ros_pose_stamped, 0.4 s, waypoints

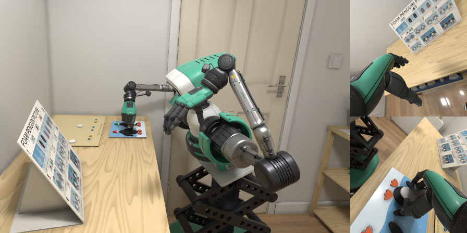R 371 -348 35, 0 0 -100, 18 98 1, 17, tips 18 25 106, 17 69 107, 7 45 63, -10 43 56, -22 42 51. L 339 330 273, 1 0 -100, -100 1 -1, 96, tips 15 12 123, 21 -106 124, 4 -106 125, -13 -107 122, -28 -104 102. Base. Camera 648 1100 561, -32 -90 -29, -95 32 7
right_pose: {position: {x: 0.3715, y: -0.3480, z: 0.0352}, orientation: {x: 0.088, y: 0.996, z: 0.003, w: 0.001}}
right_gripper: {position: 0.0172}
right_thumb: {thumb_x: 0.0175, thumb_y: 0.0247, thumb_z: 0.1062}
right_index: {index_x: 0.0172, index_y: 0.0689, index_z: 0.1074}
right_middle: {middle_x: 0.0066, middle_y: 0.0449, middle_z: 0.0631}
right_ring: {ring_x: -0.0101, ring_y: 0.0429, ring_z: 0.0558}
right_little: {little_x: -0.0218, little_y: 0.0415, little_z: 0.0511}
left_pose: {position: {x: 0.3387, y: 0.3304, z: 0.2726}, orientation: {x: -0.705, y: 0.709, z: -0.004, w: 0.003}}
left_gripper: {position: 0.0960}
left_thumb: {thumb_x: 0.0151, thumb_y: 0.0120, thumb_z: 0.1231}
left_index: {index_x: 0.0211, index_y: -0.1057, index_z: 0.1242}
left_middle: {middle_x: 0.0040, middle_y: -0.1062, middle_z: 0.1253}
left_ring: {ring_x: -0.0125, ring_y: -0.1069, ring_z: 0.1215}
left_little: {little_x: -0.0281, little_y: -0.1044, little_z: 0.1022}
base: {forward: 0.0000, left: 0.0000, turn_left: 0.000}

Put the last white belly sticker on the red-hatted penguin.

right_pose: {position: {x: 0.3724, y: -0.3456, z: 0.0240}, orientation: {x: 0.091, y: 0.996, z: 0.006, w: -0.005}}
right_gripper: {position: 0.0022}
right_thumb: {thumb_x: 0.0178, thumb_y: 0.0291, thumb_z: 0.1049}
right_index: {index_x: 0.0171, index_y: 0.0655, index_z: 0.1065}
right_middle: {middle_x: 0.0066, middle_y: 0.0449, middle_z: 0.0630}
right_ring: {ring_x: -0.0106, ring_y: 0.0425, ring_z: 0.0562}
right_little: {little_x: -0.0213, little_y: 0.0410, little_z: 0.0518}
left_pose: {position: {x: 0.3385, y: 0.3305, z: 0.2726}, orientation: {x: -0.705, y: 0.709, z: -0.004, w: 0.003}}
base: {forward: -0.0001, left: 0.0002, turn_left: 0.000}
